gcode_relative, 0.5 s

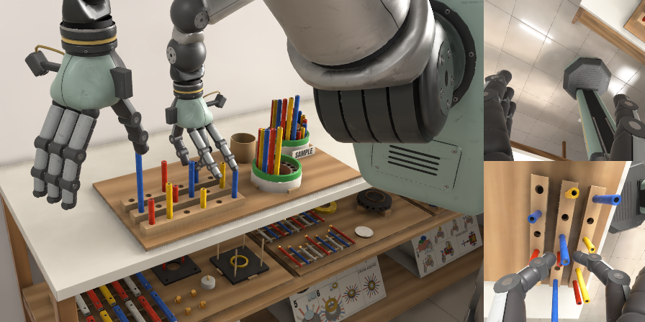R 531 -102 119, -7 1 -100, -98 20 7, 21, tips 0 -20 145, 23 103 129, 0 19 146, -23 101 131. L 389 291 323, 0 0 -100, 0 -100 0, 126, tips 0 76 145, 23 -74 147, 0 -74 147, -23 -74 147. Base. Camera -40 701 633, 43 -78 -46, -86 -51 5

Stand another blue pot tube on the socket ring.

T1 G91 G1 X0.1 Y0.5 Z0.2 A0.0 B0.0 C0.0 S0.0
T1 M100 (thumb) 0.0 7.3 -1.5
T1 M100 (index) 0.0 -2.6 2.1
T1 M100 (middle) 0.0 -10.6 -1.7
T1 M100 (ring) 0.0 -2.4 0.8
